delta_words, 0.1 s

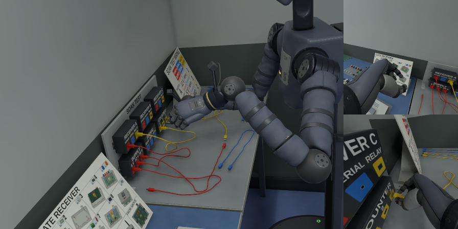R -137 891 1835, -63 74 21, 32 1 95, 2, tips 15 34 124, 16 58 126, 7 45 63, -10 43 56, -22 42 51. L -65 569 1147, -41 75 52, 89 21 40, 11, tips 15 -29 124, 15 -65 126, 6 -44 74, -10 -40 66, -21 -39 60. Base. Camera 953, -6 43 90, 99 15 0

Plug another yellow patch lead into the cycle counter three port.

R left 6 down 1 away 1 cw 1 close 2t506530487i506469484m500500501r500500500l501499500 L left 1 down 1 tipaway 0 close 1t500500500i500500500m500500500r500500500l500500500 B500500500
